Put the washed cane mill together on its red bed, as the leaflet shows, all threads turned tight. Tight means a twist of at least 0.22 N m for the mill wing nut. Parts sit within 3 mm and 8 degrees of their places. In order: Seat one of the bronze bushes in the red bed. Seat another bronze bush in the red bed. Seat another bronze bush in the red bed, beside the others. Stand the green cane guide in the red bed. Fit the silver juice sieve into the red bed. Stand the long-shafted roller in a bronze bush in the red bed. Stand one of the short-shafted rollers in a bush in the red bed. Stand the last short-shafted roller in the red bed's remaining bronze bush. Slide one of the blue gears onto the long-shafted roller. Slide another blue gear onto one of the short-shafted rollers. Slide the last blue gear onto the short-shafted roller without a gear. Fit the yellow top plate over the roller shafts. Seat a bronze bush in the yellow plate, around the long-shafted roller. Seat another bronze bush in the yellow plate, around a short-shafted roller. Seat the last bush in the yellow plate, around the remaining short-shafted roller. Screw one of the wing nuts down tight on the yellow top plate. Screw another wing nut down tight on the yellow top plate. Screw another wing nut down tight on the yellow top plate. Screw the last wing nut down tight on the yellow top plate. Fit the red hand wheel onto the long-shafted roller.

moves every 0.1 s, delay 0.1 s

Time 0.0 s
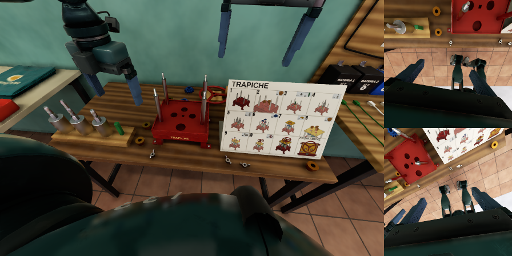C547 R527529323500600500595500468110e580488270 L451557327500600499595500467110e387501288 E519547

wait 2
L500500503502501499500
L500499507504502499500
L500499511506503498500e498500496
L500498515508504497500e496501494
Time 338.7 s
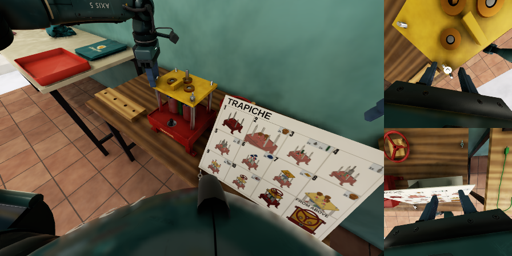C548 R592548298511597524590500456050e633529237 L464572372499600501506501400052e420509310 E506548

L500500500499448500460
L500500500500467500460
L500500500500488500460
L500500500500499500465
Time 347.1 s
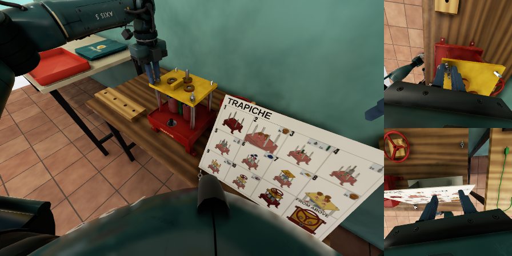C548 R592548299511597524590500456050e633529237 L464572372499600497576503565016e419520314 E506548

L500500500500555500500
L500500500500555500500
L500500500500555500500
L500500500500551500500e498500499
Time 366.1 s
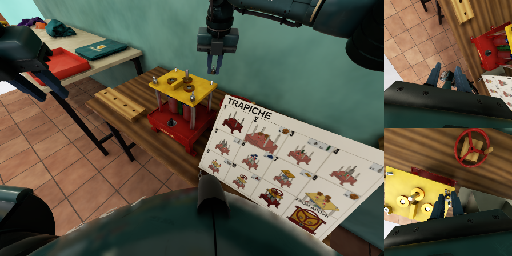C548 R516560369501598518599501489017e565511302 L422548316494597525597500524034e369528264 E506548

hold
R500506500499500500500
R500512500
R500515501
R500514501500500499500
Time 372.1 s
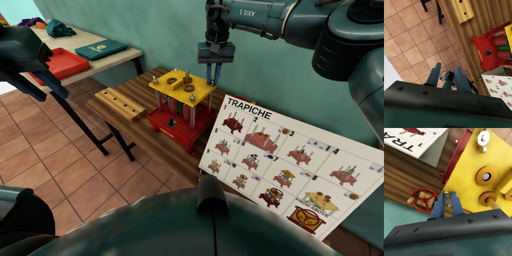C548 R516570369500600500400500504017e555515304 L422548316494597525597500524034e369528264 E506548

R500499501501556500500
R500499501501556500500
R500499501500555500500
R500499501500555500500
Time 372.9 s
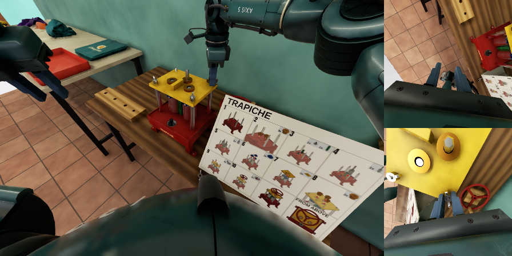C548 R516571369501600500511500599017e552513304 L422548316494597525597500524034e369528264 E506548

R500499501501543500500
R500499501501521500500
R500499501500506500500
hold
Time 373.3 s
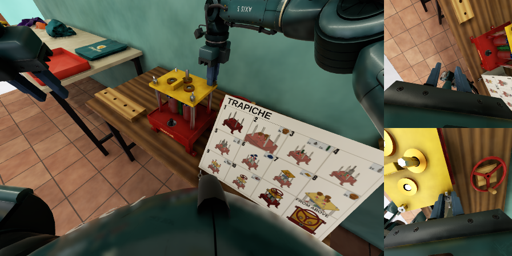C548 R516571369501600500564500576017e552512303 L422548316494597525597500524034e369528264 E506548

hold
hold
R500499501501500500535
hold
hold
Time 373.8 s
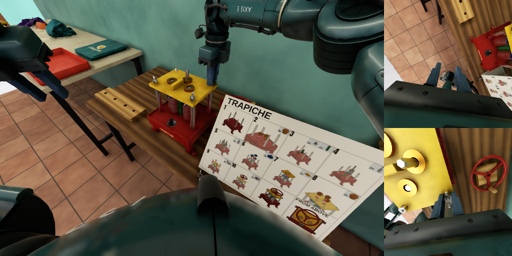C548 R516570369501600500565500576020e551512303 L422548316494597525597500524034e369528264 E506548

hold
hold
hold
R500500499500487500500
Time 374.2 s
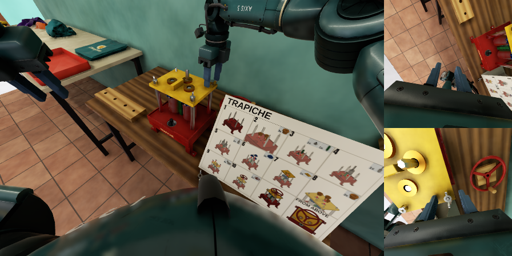C548 R516570369501600500565499576052e551512303 L422548316494597525597500524034e369528264 E506548

R500500499499465500500
R500500500499450500500
R500501500500445500500
R501500500500445500500
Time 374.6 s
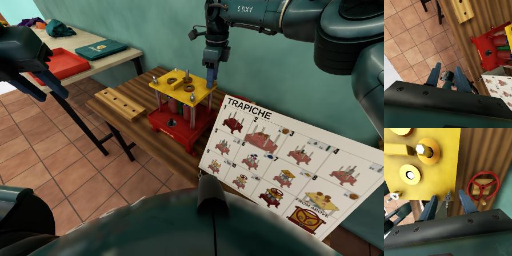C548 R516570369500600500527500596052e552513303 L422548316494597525597500524034e369528264 E506548

R500500500500445500500
R500501500500445499500
R500501500500444499500
R500500500500444500500
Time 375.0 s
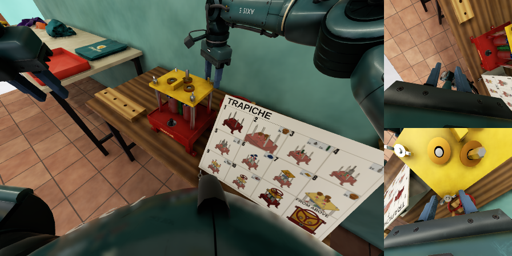C548 R516570369501600501448500585052e554515304 L422548316494597525597500524034e369528264 E506548

R500500500499445500500
R500500500499444500500
R499500500500445500500
R500500500500445500500
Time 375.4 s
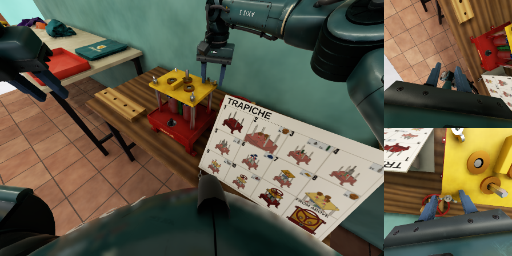C548 R516570369500600500402500519052e555517305 L422548316494597525597500524034e369528264 E506548

R500500500500444500500
R500500500500445500500
R501500500500445500500
R500500500500444500500
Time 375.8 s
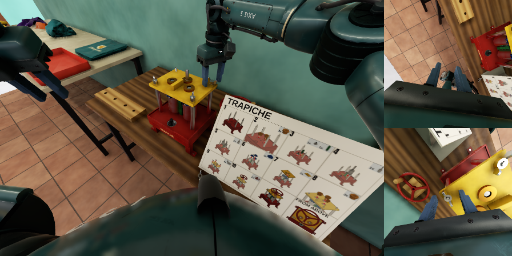C548 R516570369500600501420500440052e556518305 L422548316494597525597500524034e369528264 E506548

R500500500500444499500e498500501
R500500500500445499500
R500500500500445500500
R500501500499445500500
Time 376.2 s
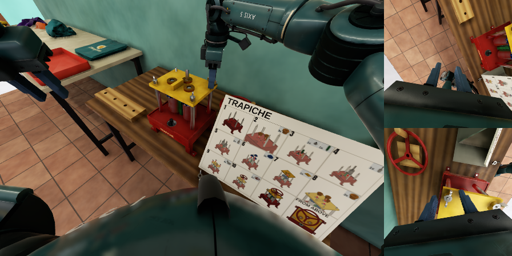C548 R516570369500600501490501401052e556519305 L422548316494597525597500524034e369528264 E506548

R500500500499444500500
R499500500499445500500
R500500500500445500500
R500500500500444500500
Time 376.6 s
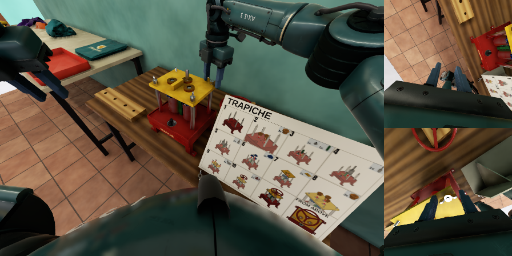C548 R516570369500600500566500425052e556520306 L422548316494597525597500524034e369528264 E506548

R501500500500445499500
R500500500500445499500
R499500500499444500500
R499500500499457500460
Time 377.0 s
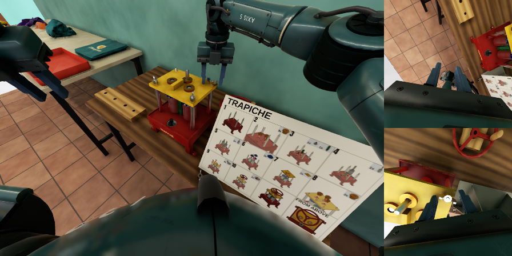C548 R516570369500600500600500498052e557521306 L422548316494597525597500524034e369528264 E506548

R500501500500479500460
R501500500500494500460
R501500500500499500465
hold
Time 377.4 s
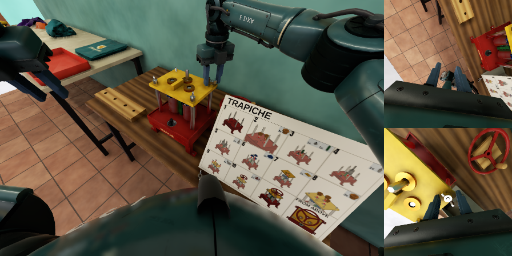C548 R516570369500600500593500537033e556522306 L422548316494597525597500524034e369528264 E506548

hold
hold
hold
R500500500500513500500
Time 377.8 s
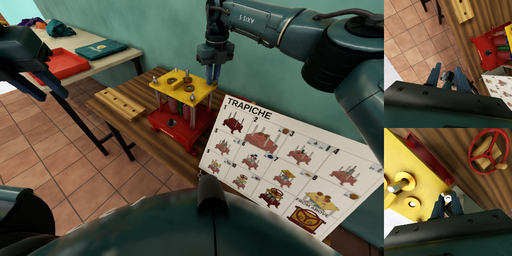C548 R516570369500600500593500537016e556522306 L422548316494597525597500524034e369528264 E506548

R500500500500535500500
R500500500500550500500e499495499
R500500500501554500500
R500500500501555500500
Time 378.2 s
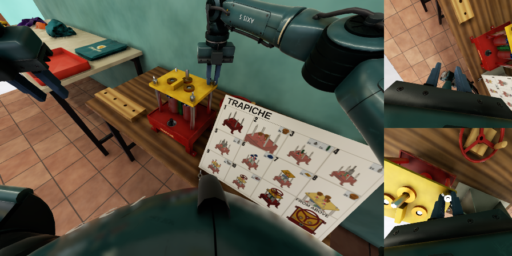C548 R516571369500600500600500494016e556521306 L422548316494597525597500524034e369528264 E506548

R500500500500556500500
R500500500500556500500
R500500500501556500500
R500500500501556500500
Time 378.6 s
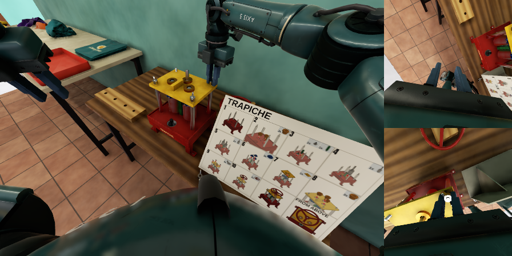C548 R516571369500600500563500423016e556520306 L422549316494597525597500524034e369528264 E506548

R500500500501556500500
R500500501501556500500
R500500501501555500500
R500500501501555500500
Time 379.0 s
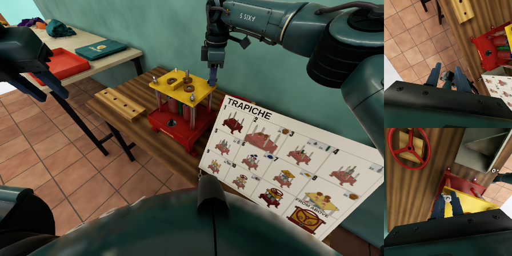C548 R516571369500600500485500401016e556520305 L422548316494597525597500524034e369528264 E506548

R500500501501556500500e499493497
R500500501501556500500
R500500501501556500500
R500500501501556500500
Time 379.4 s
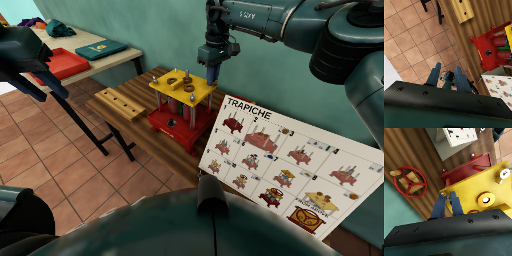C548 R516571369500600500417500444016e556518305 L422548316494597525597500524034e369528264 E506548

R500499501501555500500
R500499501501556500500
R500499501501556500500
R500499501501555500500
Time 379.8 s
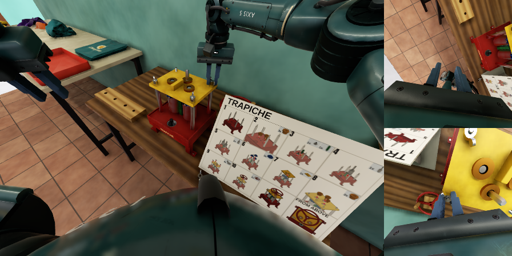C548 R516571369500600500403500523016e555516305 L422548316494597525597500524034e369528264 E506548

R500499501501555500500
R500499501501556500500
R500499501501556500500
R500499501501556500500
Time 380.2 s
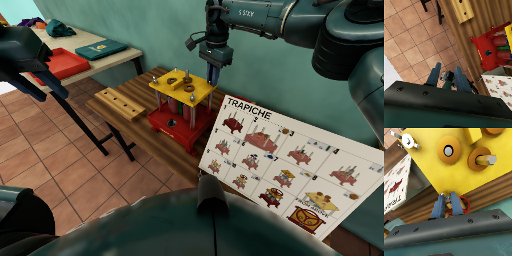C548 R516571369500600500451500587016e554515304 L422548316494597525597500524034e369528264 E506548

R500499501501556500500e495494498
R500499501501556500500
R500499501501555500500
R500499501501543500500
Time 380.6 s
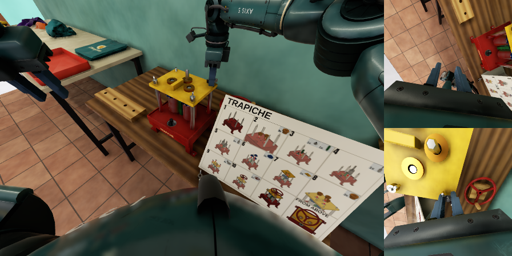C548 R516571369500600500531500595016e553514304 L422548316494597525597500524034e369528264 E506548

R500499501500521500500
R500499501500506500500
hold
hold
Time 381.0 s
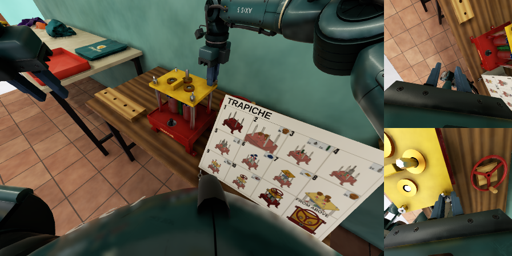C548 R516571369500600499566500575016e552513303 L422548316494597525597500524034e369528264 E506548

R500499501501499500536
hold
hold
hold
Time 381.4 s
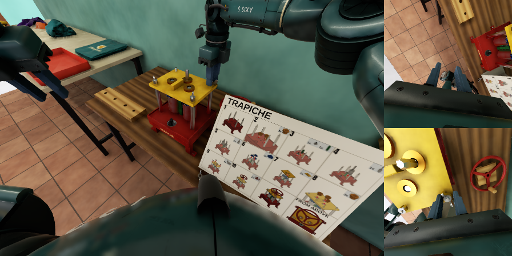C548 R516570369501600500566499576030e552513303 L422548316494597525597500524034e369528264 E506548

hold
hold
R500500500500488500500
R500500500499467500500
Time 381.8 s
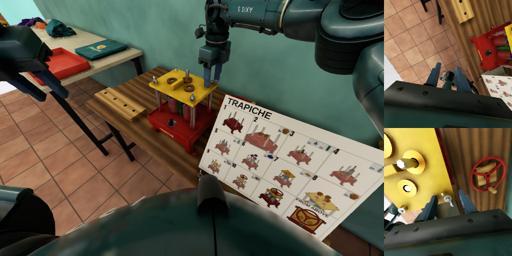C548 R516571369500600500565499576052e552513303 L422548316494597525597500524034e369528264 E506548

R500501499499453500500
R500501500500448500500
R501500500500447500500
R500500500500447499500
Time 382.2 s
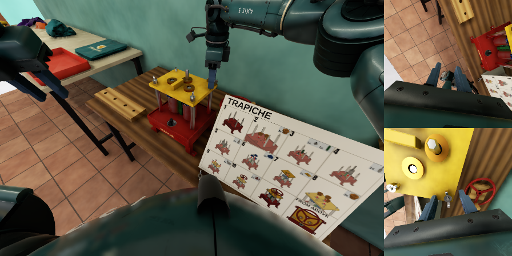C548 R516571369500600500510500599052e553514304 L422548316494597525597500524034e369528264 E506548

R500500500500447499500
R500500500500447500500
R500500500500447500500
R500500500500447500500
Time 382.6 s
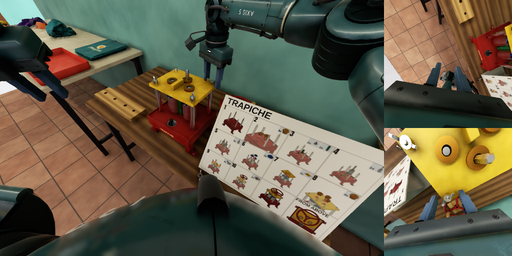C548 R516571369500600501436500577052e555516304 L422548316494597525597500524034e369528264 E506548

R500500500499447500500
R500500500499447499500e499500499
R499500500500447500500
R499500500500447500500 L500500500
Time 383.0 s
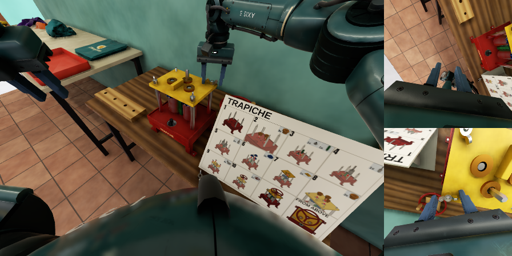C548 R516571369500600500400500509052e555517305 L422548316494597525597500524034e369528264 E506548

R501501500500447500500
R501500500500447500500
R500500500500447500500
R500500500500447500500
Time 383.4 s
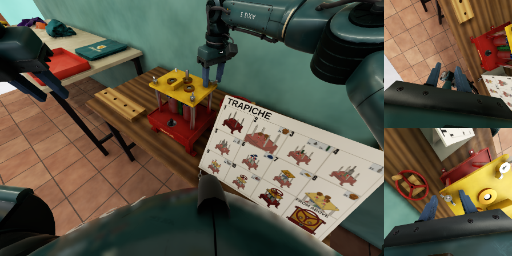C548 R516571369500600501424500435052e556518305 L422548316494597525597500524034e369528264 E506548

R500500500499459500460
R500500500500480500460
R499500500500495500460
R500500500500500500465
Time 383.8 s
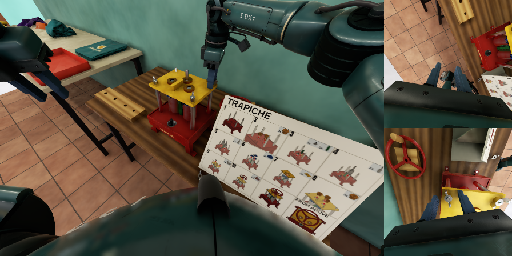C548 R516571369499600500471500404042e557519305 L422548316494597525597500524034e369528264 E506548

R500500500
hold
hold
hold
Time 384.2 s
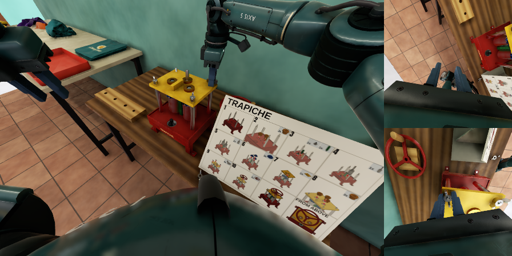C548 R516571369499600500471500404017e557519305 L422548316494597525597500524034e369528264 E506548

R500500500500512500500
R500500500500533500500
R500500500500548500500
R500500500500554500500
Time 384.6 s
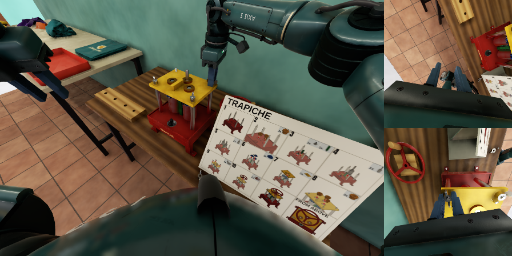C548 R516571369499600500451500413017e556519305 L422548316494597525597500524034e369528264 E506548

R500500500501555500500
R500500500501554500500
R500499500500554500500e496494498
R500499500500554500500
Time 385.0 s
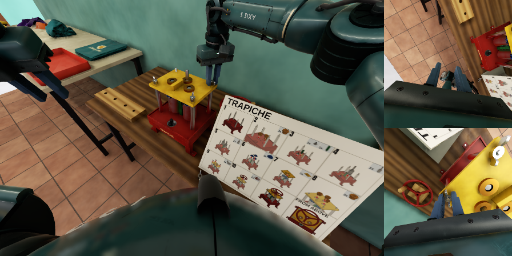C548 R516571369500600501403500475017e556518305 L422548316494597525597500524034e369528264 E506548

R500499500500554500500
R500499500500554500500
R500499500500554500500
R500499500501555500500
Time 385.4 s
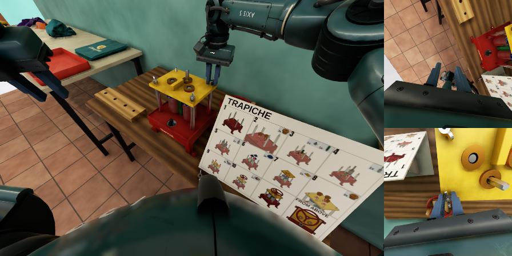C548 R516571369500600500415500552017e555516304 L422548316494597525597500524034e369528264 E506548

R500499500501555500500
R500499501500554500500
R500499501500554500500
R500499501501554500500
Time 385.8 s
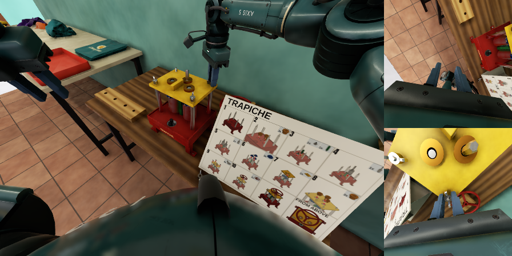C548 R516571369501600500480500598017e554515304 L422548316494597525597500524034e369528264 E506548

R500499501501554500500
R500499501501554500500e496494497
R500499501501542500500
R500499501501520500500
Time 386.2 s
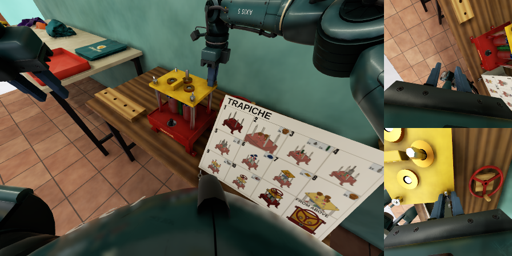C548 R516571369501600500556500583017e552514304 L422548316494597525597500524034e369528264 E506548

hold
hold
R500499501500500500535
hold
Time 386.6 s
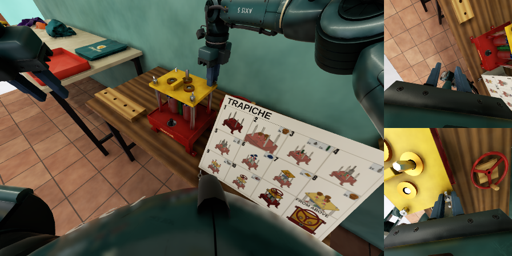C548 R516571369501600500570500571017e552513303 L422548316494597525597500524034e369528264 E506548

hold
hold
hold
hold
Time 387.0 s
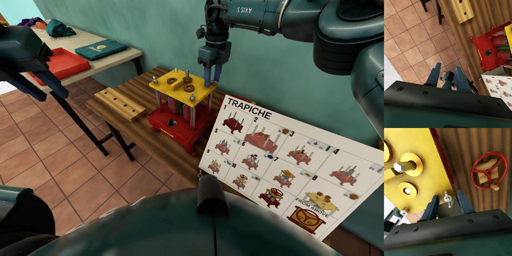C548 R516571369501600500570500571049e552513303 L422548316494597525597500524034e369528264 E506548

R500500500500496500500
R500500500500477500500
R500500500500457500500
R500500500500447500500
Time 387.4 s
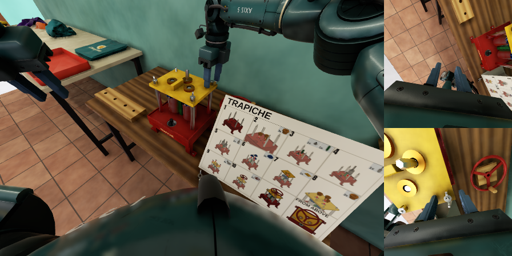C548 R516571369501600500560500580052e552513303 L422548316494597525597500524034e369528264 E506548

R500500500500444500500
R500501500500444500500
R500501500500445499500
R500500500500445499500
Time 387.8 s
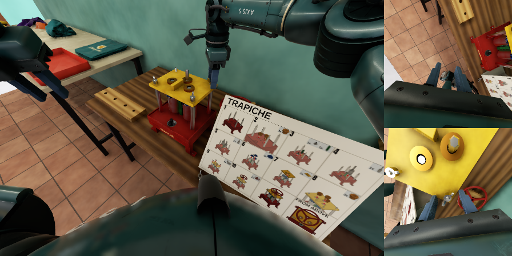C548 R516571369500600501483499599052e554515304 L422548316494597525597500524034e369528264 E506548

R500500500499444500500
R500500500499444500500
R500500500500445500500
R499500500500444500500
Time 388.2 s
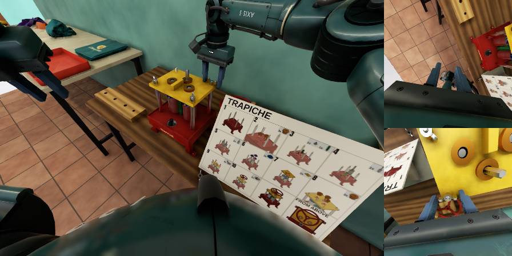C548 R516571369500600500416500554052e555516305 L422548316494597525597500524034e369528264 E506548

R500500500500444500500
R500500500500445500500
R500500500500445500500e500500501
R500501500500445499500
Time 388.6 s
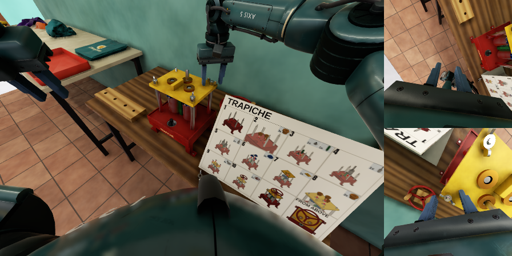C548 R516571369500600501403500475052e556518305 L422548316494597525597500524034e369528264 E506548

R500500500500444499500
R501500500499444500500
R500500500499445500500
R500500500500445500500
